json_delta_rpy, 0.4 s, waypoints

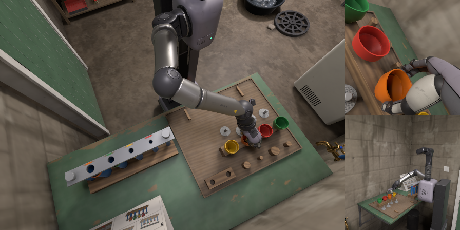R 565 -45 98, 0 0 -100, 98 22 0, 52, tips 12 7 105, 20 72 105, 5 72 105, -8 34 54. Base. Camera 574 -400 869, -33 15 -93, 49 87 -3

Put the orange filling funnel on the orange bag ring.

{"arm": {"position": {"x": 0.2, "y": -0.3, "z": 21.5}, "grip": 0.45, "thumb": {"thumb_x": 1.2, "thumb_y": 17.7, "thumb_z": -2.2}, "index": {"index_x": -1.0, "index_y": -11.0, "index_z": 0.0}, "middle": {"middle_x": 0.0, "middle_y": -8.1, "middle_z": -1.0}, "ring": {"ring_x": 0.0, "ring_y": 0.0, "ring_z": -3.4}}, "base": {"forward": 0.1, "left": -0.1, "turn_left": 0.0}}
